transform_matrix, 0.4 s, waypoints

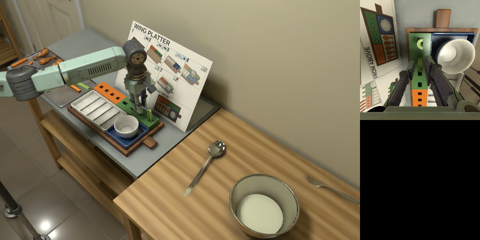R 635 -506 98, 0 0 -100, -100 0 0, 24. Base. Camera 28 -1244 1035, 51 45 -74, 66 -75 0
matrix: -0.001 -1.000 -0.004 0.635 -1.000 0.001 0.001 -0.506 -0.001 0.004 -1.000 0.098; gripper: 0.024
base: 0.000 0.000 0.000

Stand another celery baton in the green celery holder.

matrix: -0.001 -1.000 -0.004 0.634 -1.000 0.001 0.001 -0.507 -0.001 0.004 -1.000 0.134
